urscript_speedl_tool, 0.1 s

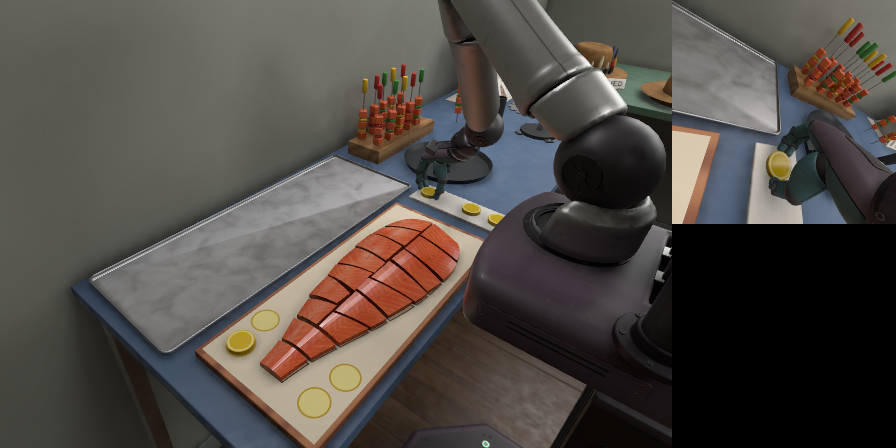R 248 546 937, -1 100 1, -42 -2 91, 39, tips 15 20 124, 24 74 125, 7 74 125, -10 41 59, -22 40 54. Base. Camera 571, 1 57 82, 100 -2 0

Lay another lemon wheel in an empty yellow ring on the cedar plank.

speedl(in_tool([-0.004, -0.005, -0.013, 0.00, 0.00, 0.00]), a=5)
rq_move(192)
set_thumb([0.000, 0.000, 0.000])
set_index([0.000, 0.000, 0.000])
set_middle([0.000, 0.000, 0.000])
set_ring([0.000, 0.000, 0.000])
set_little([0.000, 0.000, 0.000])
set_base([0.000, 0.000, 0.00])
